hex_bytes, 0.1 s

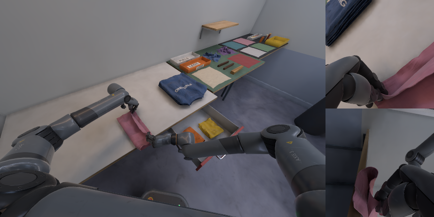R -77 609 306, -70 41 58, -71 -37 -60, 0, tips 11 44 122, 24 48 124, 6 54 128, -13 48 121. L -221 609 507, -28 96 -8, -76 -27 -59, 0, tips 12 -49 122, 24 -50 125, 6 -59 128, -13 -48 121. Base. Head 9 49. Camera 1437, 0 75 66, 100 0 0

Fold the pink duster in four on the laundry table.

8207FB7E1800800800FFF8008008008008008008008008008008008008297FF7FD7C8860809FFF800800800800800800800800800800800800800800800800800
